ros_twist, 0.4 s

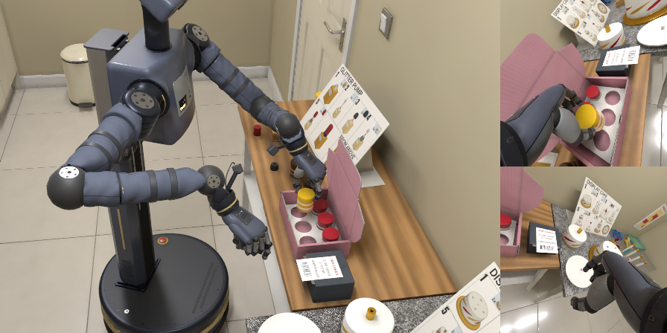R 441 -420 202, 5 -2 -100, 96 -26 5, 38, tips 15 10 124, 14 83 125, 7 44 74, -10 40 66, -21 39 60. L 539 -105 145, -2 -3 -100, -92 39 1, 30, tips 15 -15 124, 14 -75 125, 7 -45 63, -10 -43 56, -22 -42 51. Base. Camera 610 -1308 1187, -16 77 -62, 97 23 4

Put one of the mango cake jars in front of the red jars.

right_twist: {linear: {x: 0.000, y: 0.000, z: 0.000}, angular: {x: 0.00, y: 0.00, z: 0.00}}
right_gripper: {position: 0.038}
right_thumb: {thumb_x: 0.000, thumb_y: 0.000, thumb_z: 0.000}
right_index: {index_x: 0.000, index_y: 0.000, index_z: 0.000}
right_middle: {middle_x: 0.000, middle_y: 0.000, middle_z: 0.000}
right_ring: {ring_x: 0.000, ring_y: 0.000, ring_z: 0.000}
right_little: {little_x: 0.000, little_y: 0.000, little_z: 0.000}
left_twist: {linear: {x: 0.067, y: -0.167, z: -0.089}, angular: {x: -0.01, y: 0.00, z: -0.02}}
left_gripper: {position: 0.014}
left_thumb: {thumb_x: 0.000, thumb_y: 0.000, thumb_z: 0.000}
left_index: {index_x: 0.000, index_y: 0.000, index_z: 0.000}
left_middle: {middle_x: 0.000, middle_y: 0.000, middle_z: 0.000}
left_ring: {ring_x: 0.000, ring_y: 0.000, ring_z: 0.000}
left_little: {little_x: 0.000, little_y: 0.000, little_z: 0.000}
cmd_vel: {linear: {x: 0.000, y: 0.000}, angular: {z: 0.000}}
